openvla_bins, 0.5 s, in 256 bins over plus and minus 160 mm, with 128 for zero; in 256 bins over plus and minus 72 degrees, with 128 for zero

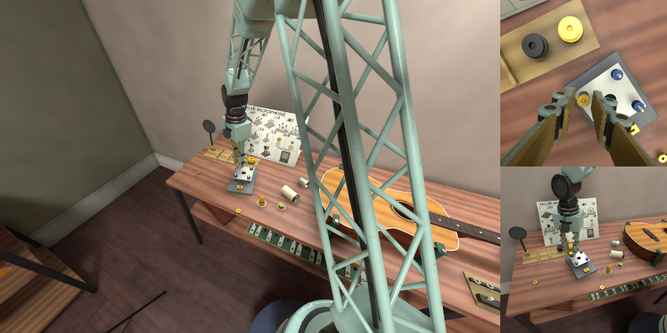R -59 -23 868, 0 74 67, 58 54 -61, 28. Base. Head -5 42. Camera 653, 0 -74 -67

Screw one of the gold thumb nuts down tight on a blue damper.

128 128 128 128 70 76 40 128 128 128 128 128
